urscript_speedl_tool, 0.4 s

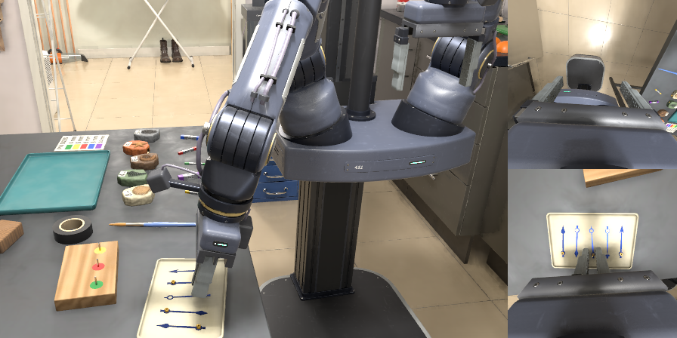R -69 457 564, -25 97 -3, -10 0 99, 13. L 291 230 798, 0 100 0, -98 0 -21, 110. Camera 484, 1 44 90, 100 -1 0

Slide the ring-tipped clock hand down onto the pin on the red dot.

speedl(in_tool([-0.005, -0.001, 0.017, 0.00, 0.00, 0.00]), a=5) # right
rq_move(226) # right
speedl(in_tool([0.000, 0.000, 0.000, 0.00, 0.00, 0.00]), a=5) # left
rq_move(0) # left
